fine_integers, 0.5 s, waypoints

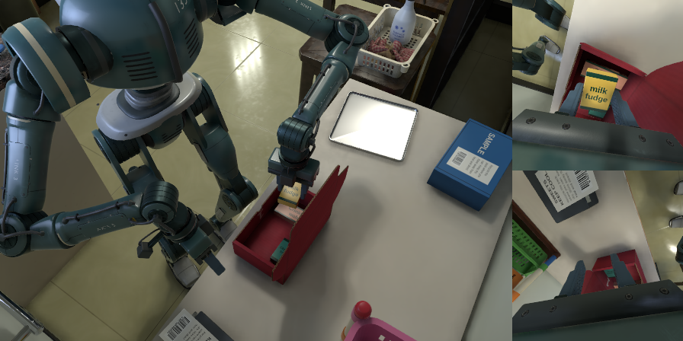R 440 -166 896, 35 15 -92, -94 5 -35, 45. L 406 108 851, 1 0 -100, 91 40 0, 49. Base. Camera 796 -312 1734, -46 36 -81, 66 75 -4
44048,-16641,89648,-19361,19775,-1930,4517,40573,10800,85053,17097,26259,9,4877,0,0,0

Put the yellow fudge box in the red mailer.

43966,-16657,89600,-19361,19773,-1920,4517,41213,4646,80138,19380,24667,21,4649,-31,-10,0
